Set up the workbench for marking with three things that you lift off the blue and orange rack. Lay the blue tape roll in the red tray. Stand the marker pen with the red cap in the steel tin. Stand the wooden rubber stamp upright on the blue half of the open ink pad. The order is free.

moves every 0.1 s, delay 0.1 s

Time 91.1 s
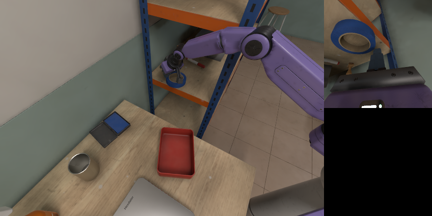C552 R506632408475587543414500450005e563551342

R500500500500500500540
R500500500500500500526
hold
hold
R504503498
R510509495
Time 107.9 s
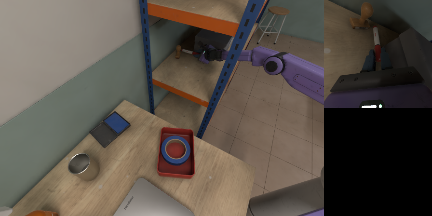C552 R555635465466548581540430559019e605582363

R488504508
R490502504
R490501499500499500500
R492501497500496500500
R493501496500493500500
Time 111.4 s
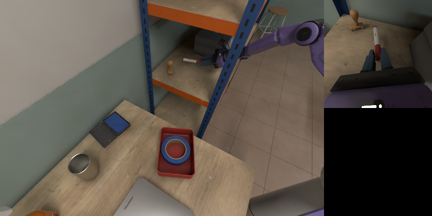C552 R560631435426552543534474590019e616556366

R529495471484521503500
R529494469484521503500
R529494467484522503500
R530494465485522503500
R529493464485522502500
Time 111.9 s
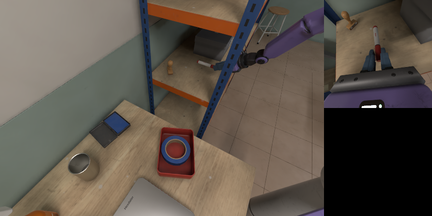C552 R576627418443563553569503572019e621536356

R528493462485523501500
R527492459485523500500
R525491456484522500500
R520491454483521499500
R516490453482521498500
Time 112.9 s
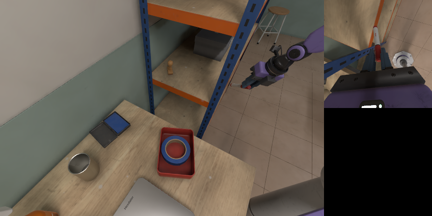C552 R593615368483594529597521491019e623507320

R467484449481515502500
R459484454483515503500
R453485459484514504500
R449485464486513505500
R446485468489513505500
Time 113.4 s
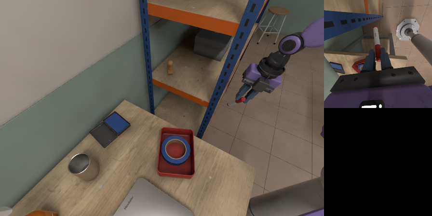C552 R573607342482598502589517459019e619504307

R443485471490512505500
R443486473491512505500
R443486476492511505500
R442487477492511505500
R442487477493511505500
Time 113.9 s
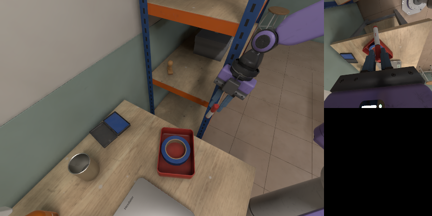C552 R543599327473596490576515437019e606504304

R442487477493511505500
R443488478494511504500
R442488478494512504500
R442489478494512505500
R443490479495511505500
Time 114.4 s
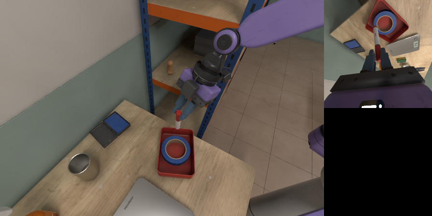C552 R511592314463592485559511420019e589507302

R443490479495511505500
R442490478495512505500
R442492478495512506500
R442493478494512506500
R442495479494513506500
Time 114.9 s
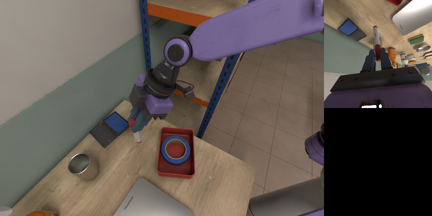C552 R479587302452586485540507408019e570513297

R444497480494514506500
R451500483495513506500
R459503487496512505500
R470504491497509504500
R481503494498506503500
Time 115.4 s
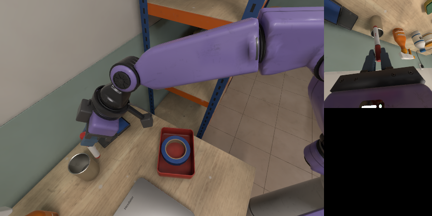C552 R454587293442580489518500402019e552523290

R491502498499503501500
hold
R500500501500500500500
hold
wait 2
R490502499
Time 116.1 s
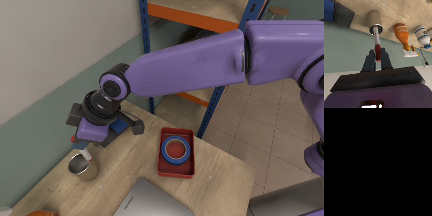C552 R449588291439579491513498401019e549526288

R480505498
R477511497
R479516497500499501500
R485523499
R492528499
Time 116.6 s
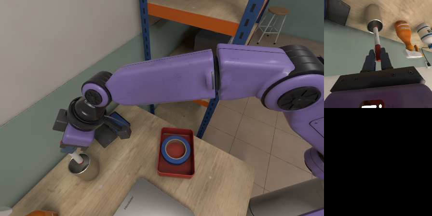C552 R440592290439579490514498401019e541535288

R496530499
R497528499501500500500
R498525500
R498523500
R498520500
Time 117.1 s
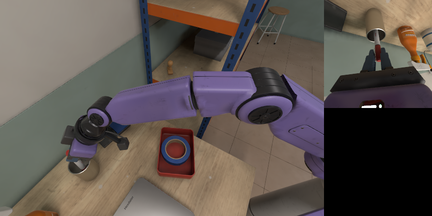C552 R437607290439579491514499401019e536543288

R498518500
R499515500
R499513500500500500515
hold
R500502500
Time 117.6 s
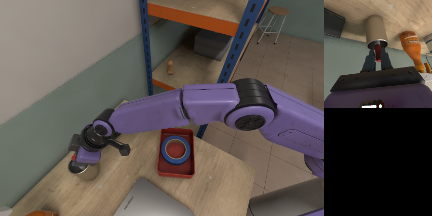C552 R437616290439579491514499401019e534548288

R500500500
hold
hold
hold
hold
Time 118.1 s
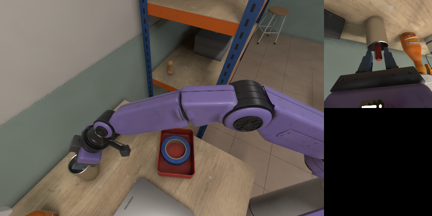C552 R436617290439579491514499401034e534548288

hold
hold
R505488501
R512476502
R518471503
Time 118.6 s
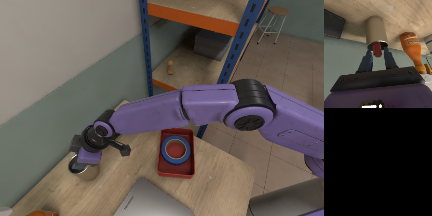C552 R437615290439579491514499401034e535547288

R521472504500499499503
R520481511504496498500
R518492519509493496506
R520500531513490494500
R524503543516487493509
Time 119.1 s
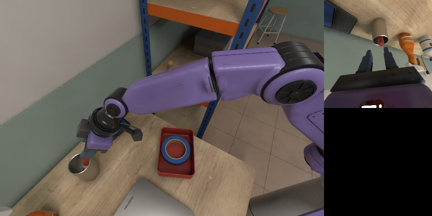C552 R447604295442581493519505402035e543534291

R526505551518487492500
R526506553518487492504
R526507554517487492500
R526507555516487492503
R525507554516488491500
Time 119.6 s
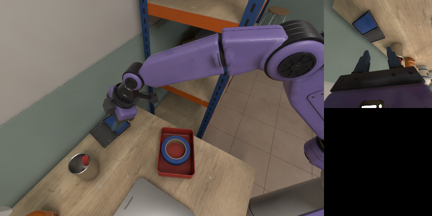C552 R461607322454588507545530416048e548532302

R526507554516488491504
R527506553515488490500
R528507553514488490504
R527506553514488490500
R529506553513488489500
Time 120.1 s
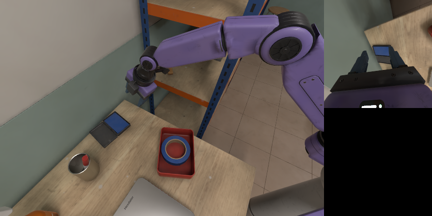C552 R476610351466591524569541440059e553533313

R530507552512488488500
R530506552512488488500
R530506551512487487500
R531506551512487487500
R532506551511487487500
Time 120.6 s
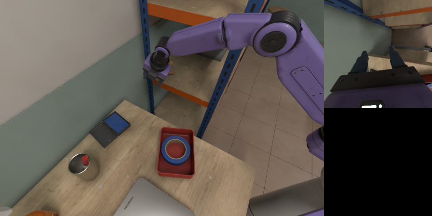C552 R492614380479590539589534469059e557537325

R531507549510487487500
R530507548510487486500
R527507545510487486500
R522508537509489488500
R517508528507491491500
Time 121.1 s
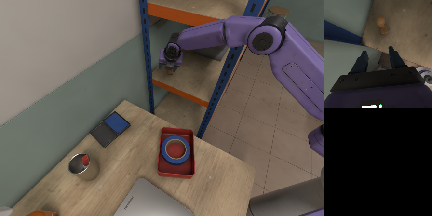C552 R509617407491585552599512497059e562544336

R510506519505493493500
R506505513503495495500
R502503505502497497500
hold
hold
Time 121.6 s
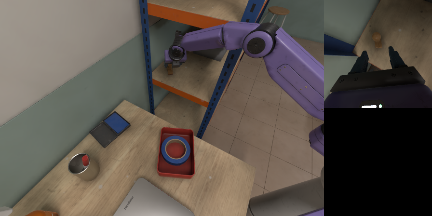C552 R515621417495581558600500510059e563549341

hold
hold
R500500500
R500505503
R499514507
R499521510
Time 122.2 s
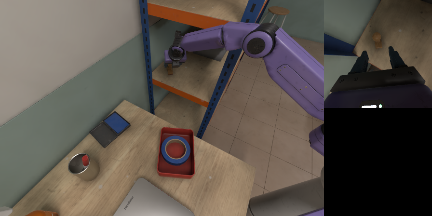C552 R514621417494581559599500510059e563549341

R499523512
R499523512
R499521510
R499519510
R500517510
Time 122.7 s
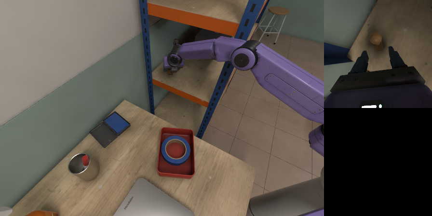C552 R514633423495581558599499510059e561563345

R499515508
R499512506
R499509504
hold
hold
